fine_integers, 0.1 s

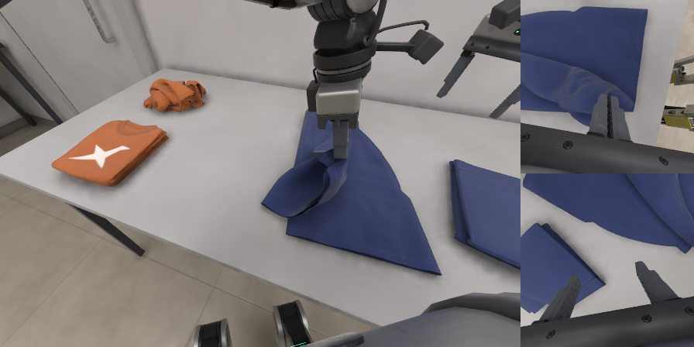R 372 -474 1012, 0 0 -100, 94 35 0, 79. L 332 -202 973, -16 -23 -96, -82 57 0, 3. Base. Head -12 48. Camera 117 -16 1188, 65 -14 -74, -21 -98 0
37211,-47378,101229,17899,25782,-49,7859,33193,-20183,97341,13395,-25576,1882,308,0,0,0,-2084,8393

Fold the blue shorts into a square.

37093,-47455,101229,17898,25784,-59,7859,33667,-19360,97341,13735,-25411,1930,185,0,0,-233,-2082,8394
